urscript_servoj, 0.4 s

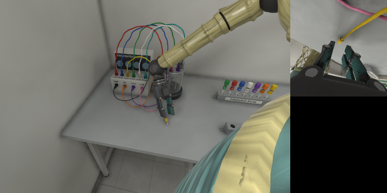R joints 111 23 42 104 -44 -72 42, 580 -104 61, -58 -8 -81, 14 -99 0, 32. Torso joints 661. Base. Camera 134 133 602, 73 -20 -66, -27 -96 -1
servoj([1.9422, 0.4082, 0.7274, 1.8080, -0.7730, -1.2573, 0.7359])
rq_move(181)
set_torso([0.661])
set_base([0.000, 0.000, 0.0000])

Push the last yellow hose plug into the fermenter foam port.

servoj([1.9039, 0.3986, 0.7132, 1.8099, -0.7724, -1.2390, 0.7358])
set_base([0.000, 0.000, -0.0001])
